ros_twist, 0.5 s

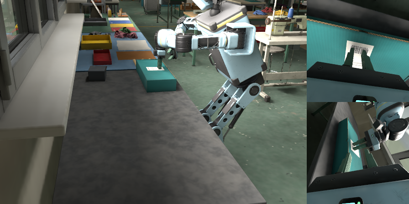R 378 -138 133, 49 86 -10, 19 0 98, 40. L 474 -16 90, 4 0 -100, 1 100 0, 23. Base. Camera 893 1990 710, -17 -90 -40, -98 18 2

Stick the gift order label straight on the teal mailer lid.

right_twist: {linear: {x: 0.000, y: 0.000, z: 0.000}, angular: {x: 0.00, y: 0.00, z: 0.00}}
right_gripper: {position: 0.040}
left_twist: {linear: {x: -0.001, y: 0.018, z: 0.002}, angular: {x: 0.00, y: 0.00, z: 0.00}}
left_gripper: {position: 0.022}
cmd_vel: {linear: {x: 0.000, y: 0.000}, angular: {z: 0.000}}
